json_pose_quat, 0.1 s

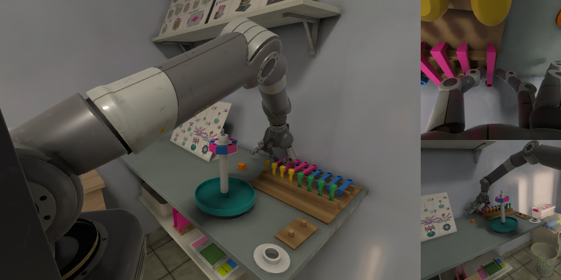R 639 -572 47, 31 -24 -92, 80 58 12, 19, tips 0 -22 176, 30 122 159, 0 20 178, -30 125 157. Base. Camera -177 -198 444, 94 -9 -33, -11 -99 -4
{"arm": {"position": [0.639, -0.572, 0.047], "rotation": [0.196, 0.454, 0.868, -0.036], "gripper": 0.019, "thumb": [0.000, -0.022, 0.176], "index": [0.030, 0.122, 0.159], "middle": [0.000, 0.020, 0.178], "ring": [-0.030, 0.125, 0.157]}, "base": [0.000, 0.000, 0.000]}

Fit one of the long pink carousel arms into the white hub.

{"arm": {"position": [0.639, -0.572, 0.046], "gripper": 0.011, "thumb": [0.000, -0.019, 0.176], "index": [0.030, 0.125, 0.156], "middle": [0.000, 0.016, 0.178]}}
